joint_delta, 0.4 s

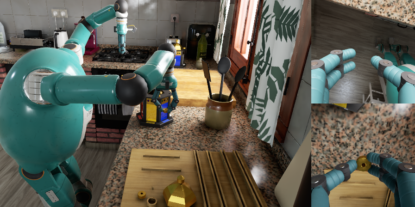R joints 99 56 -63 100 -82 99 -111, 473 -134 144, 3 0 -100, 100 -3 3, 15, tips 0 -17 145, 12 14 146, -12 14 146. L joints 103 108 -54 118 -56 112 -46, 299 369 280, 0 0 -100, 1 -100 0, 24, tips 0 21 146, 12 -20 146, -12 -20 147. Torso joints 465. Base. Camera 302 -1084 580, 12 91 -40, 99 -12 3

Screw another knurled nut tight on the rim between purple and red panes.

R597383502477560521213485t500512496i500491497m500490497 L498500498500499498499499t500500500i500500500m500501500 T501 B500500500
